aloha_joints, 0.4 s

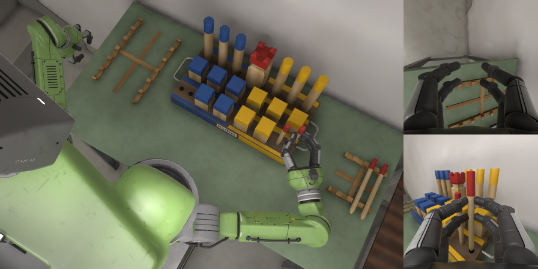R joints 62 -20 50 54 131 -121 36, 456 -370 185, 81 59 1, 59 -81 2, 7, tips 18 -10 146, 18 13 146, -18 12 146, -18 -11 145. L joints 32 -28 44 100 146 113 -70, 422 395 102, 37 17 -91, 93 -6 37, 38, tips 18 27 147, 18 -27 147, -18 -27 147, -18 27 146. Torso joints 721. Base. Camera 52 -308 1199, 26 17 -95, 50 -87 -2
[0.557, -0.488, 0.772, 1.752, 2.541, 1.976, -1.215, 0.30, 0.018, 0.027, 0.147, 0.018, -0.027, 0.147, -0.018, -0.027, 0.147, -0.018, 0.027, 0.146, 1.076, -0.342, 0.881, 0.951, 2.294, -2.105, 0.623, 0.06, 0.018, -0.010, 0.146, 0.018, 0.013, 0.146, -0.018, 0.012, 0.146, -0.018, -0.011, 0.145, 0.721, 0.000, 0.000, 0.000]

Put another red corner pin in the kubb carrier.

[0.558, -0.488, 0.772, 1.752, 2.541, 1.975, -1.215, 0.30, 0.018, 0.027, 0.147, 0.018, -0.027, 0.147, -0.018, -0.027, 0.147, -0.018, 0.026, 0.146, 1.076, -0.309, 0.836, 0.911, 2.285, -2.103, 0.570, 0.00, 0.018, 0.011, 0.134, 0.018, -0.018, 0.127, -0.018, -0.019, 0.128, -0.018, 0.019, 0.127, 0.721, 0.000, 0.000, 0.000]
